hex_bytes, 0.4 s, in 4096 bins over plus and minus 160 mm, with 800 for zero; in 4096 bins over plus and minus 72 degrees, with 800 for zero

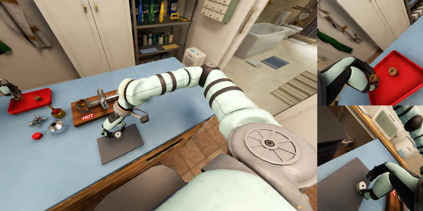R -134 417 173, 0 100 0, -87 0 -50, 32, tips 13 17 105, 20 62 105, 5 62 105. L -615 410 327, 0 100 0, 57 0 -82, 17, tips 13 -24 104, 20 -53 105, 5 -54 105. Base. Camera 466, 7 79 61, 100 -8 0

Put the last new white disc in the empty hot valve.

7F78018E1800800800A9A8028018008007ED8008007ED8008067FE976800800800F8D800800800800800800800800800800800800
